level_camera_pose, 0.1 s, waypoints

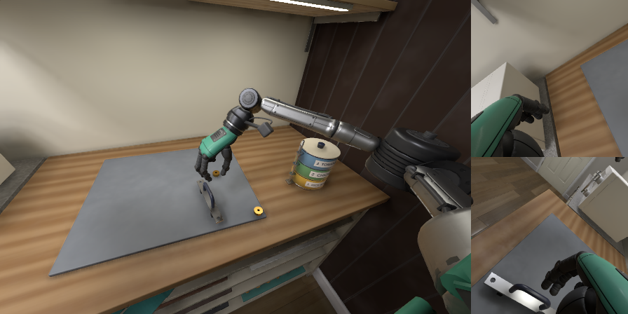R -40 326 356, 1 100 0, -91 1 -42, 29, tips 15 25 124, 23 68 125, 6 68 126, -10 41 66, -22 39 60. L -437 145 116, 0 100 0, 52 0 -85, 96, tips 15 12 123, 21 -106 124, 4 -106 125, -13 -107 122, -28 -104 102. Base. Camera 459, 3 59 80, 100 -6 0
R490581339501600500409501458029t500500500i500500500m500500500r500500500l500500500 L391536279500600500552500415096t500500500i500500500m500500500r500500500l500500500 B500500500

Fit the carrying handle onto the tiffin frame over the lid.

R485587337500600500411500455030r500500499 L391536279500600500552500414096
